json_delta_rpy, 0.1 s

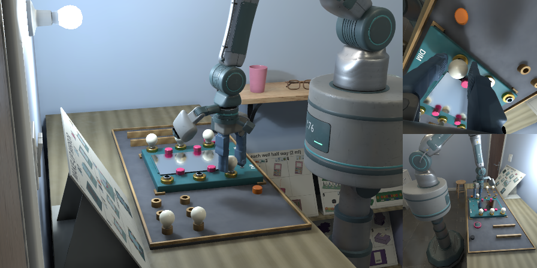R 471 67 65, 0 0 -100, 93 36 0, 45. Base. Camera 948 1399 663, -28 -90 -34, -96 29 1

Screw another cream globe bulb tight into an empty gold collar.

{"arm": {"position": {"x": -2.8, "y": 3.5, "z": 0.0}, "rotation": {"roll": 0.1, "pitch": 0.1, "yaw": 11.4}}}
